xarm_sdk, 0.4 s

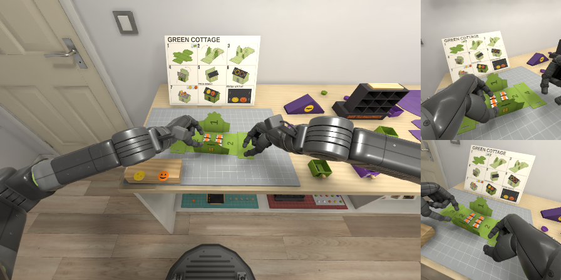R 407 -112 105, 0 47 -88, 100 0 0, 8, tips 15 31 124, 15 64 125, 7 43 74, -10 40 66, -21 39 60. L 450 34 107, 18 -55 -82, -97 5 -25, 14, tips 15 -27 125, 15 -68 125, 6 -44 74, -10 -40 66, -21 -39 59. Base. Head 0 45. Camera 107 0 494, 65 0 -76, 0 -100 0
right.set_servo_cartesian([406.6, -111.8, 105.4, -179.7, -28.3, 89.6])
right.set_gripper_position(68)
right.move_thumb(15.3, 31.0, 124.4)
right.move_index(15.5, 63.7, 125.5)
right.move_middle(6.6, 43.5, 74.4)
right.move_ring(-9.8, 40.0, 65.9)
right.move_little(-21.5, 39.3, 59.7)
left.set_servo_cartesian([450.2, 34.0, 106.8, -162.8, -31.2, -102.2])
left.set_gripper_position(123)
left.move_thumb(15.1, -27.1, 124.6)
left.move_index(15.3, -68.4, 125.4)
left.move_middle(6.2, -43.7, 74.2)
left.move_ring(-9.7, -39.9, 65.8)
left.move_little(-21.4, -38.8, 59.5)
base.move(0.0, 0.0, 0.0)
head.move(0.0, 45.1)

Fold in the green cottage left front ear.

right.set_servo_cartesian([409.3, -76.7, 73.3, -180.2, -31.9, 84.5])
right.set_gripper_position(83)
right.move_thumb(15.3, 29.0, 124.6)
right.move_index(15.4, 64.4, 125.8)
right.move_middle(6.6, 43.7, 74.3)
right.move_ring(-9.8, 40.0, 66.6)
right.move_little(-21.1, 38.9, 59.6)
left.set_servo_cartesian([450.7, 33.7, 106.7, -162.8, -31.3, -102.2])
left.set_gripper_position(81)
left.move_thumb(15.1, -29.5, 124.2)
left.move_index(15.2, -65.6, 125.1)
left.move_middle(6.2, -43.2, 74.5)
left.move_ring(-9.7, -40.9, 65.3)
left.move_little(-21.0, -39.3, 59.2)
base.move(0.0, 0.1, 0.0)
head.move(0.1, 45.1)
